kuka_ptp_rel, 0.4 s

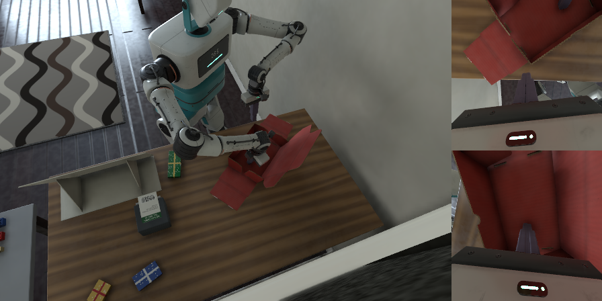R joints 90 30 -113 90 102 -64 -17, 444 -117 17, -14 13 -98, 94 -30 -18, 0. L joints 86 32 -101 128 71 -80 73, 333 79 72, 12 -5 -99, -43 -90 0, 0. Torso joints 355. Base. Camera 652 -671 1042, -28 44 -85, 81 58 3

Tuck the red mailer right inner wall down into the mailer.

R: PTP_REL {A1 0.95, A2 0.61, A3 0.42, A4 1.03, A5 0.31, A6 -0.83, A7 0.38}
R: GRIP(0.4)
L: PTP_REL {A1 1.24, A2 -9.80, A3 2.08, A4 -8.35, A5 3.98, A6 -0.24, A7 -5.46}
